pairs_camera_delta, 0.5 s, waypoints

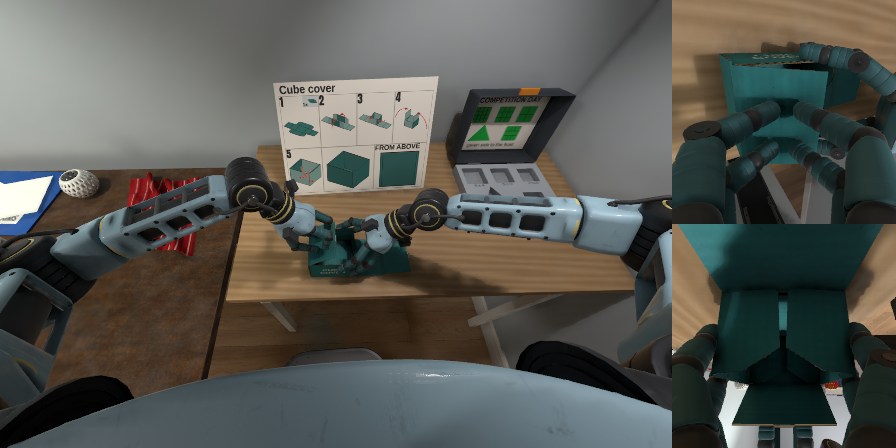R 29 60 602, -68 40 62, 3 85 -53, 98, tips 18 -57 134, 19 56 134, -19 56 134, -19 -57 134. L -36 37 558, 46 45 76, 88 -28 -37, 9, tips 19 15 129, 19 -11 128, -19 -12 128, -19 12 128. Base. Head -4 58. Camera 597, 0 -53 -85

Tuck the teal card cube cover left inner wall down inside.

R: position x=+0 y=+3 z=+5 rotation rx=-0.1 ry=+0.7 rz=-0.5 grip=-15 thumb thumb_x=+0 thumb_y=+13 thumb_z=+2 index index_x=+0 index_y=-22 index_z=+3 middle middle_x=+0 middle_y=-22 middle_z=+3 ring ring_x=+0 ring_y=+22 ring_z=+3 | L: position x=-14 y=+3 z=+5 rotation rx=-0.1 ry=-2.6 rz=+1.6 grip=+48 thumb thumb_x=+0 thumb_y=+27 thumb_z=+1 index index_x=+0 index_y=-24 index_z=+3 middle middle_x=+0 middle_y=-22 middle_z=+3 ring ring_x=+0 ring_y=+23 ring_z=+3 | base forward=+0 left=+0 turn_left=+0.0 | head pan=+0.0 tilt=-0.1
